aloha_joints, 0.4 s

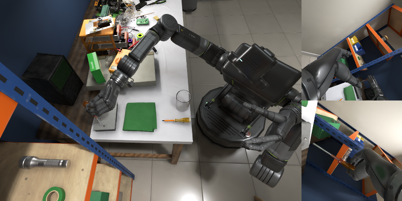R joints -12 137 46 74 99 -14 -64, 841 -341 965, 90 -41 -16, 40 91 -9, 15, tips 16 32 124, 20 61 126, 4 61 125, -13 60 121, -28 57 110. L joints 109 9 -11 136 27 -116 122, 530 98 1048, 58 -82 5, -82 -57 8, 96, tips 15 12 123, 21 -106 124, 4 -106 125, -13 -107 122, -28 -104 102. Torso joints 6. Camera 847 73 1530, -30 -42 -86, -74 67 -7
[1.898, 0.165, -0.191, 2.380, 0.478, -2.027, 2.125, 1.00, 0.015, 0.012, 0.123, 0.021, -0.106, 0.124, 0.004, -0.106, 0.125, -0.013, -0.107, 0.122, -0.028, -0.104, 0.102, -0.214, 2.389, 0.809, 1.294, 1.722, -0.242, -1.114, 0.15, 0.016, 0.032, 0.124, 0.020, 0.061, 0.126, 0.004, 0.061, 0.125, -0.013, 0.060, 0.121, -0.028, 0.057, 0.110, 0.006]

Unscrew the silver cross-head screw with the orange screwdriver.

[1.896, 0.165, -0.191, 2.380, 0.477, -2.026, 2.125, 1.00, 0.015, 0.012, 0.123, 0.021, -0.106, 0.124, 0.004, -0.106, 0.125, -0.013, -0.107, 0.122, -0.028, -0.104, 0.102, -0.206, 2.390, 0.778, 1.309, 1.687, -0.215, -1.069, 0.00, 0.017, 0.074, 0.102, 0.020, 0.033, 0.112, 0.005, 0.050, 0.119, -0.012, 0.054, 0.119, -0.028, 0.057, 0.110, 0.006]
